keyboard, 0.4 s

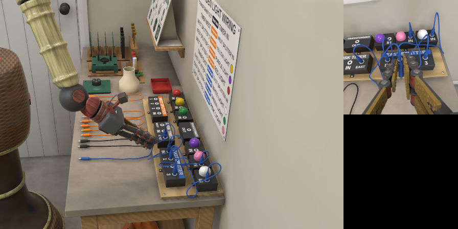R -38 697 1014, 77 61 18, 17 7 -98, 10. Base. Camera 831, 2 51 86, 100 -5 0

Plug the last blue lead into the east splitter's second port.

> d58 f23 s14 k1 e1 l13 x4
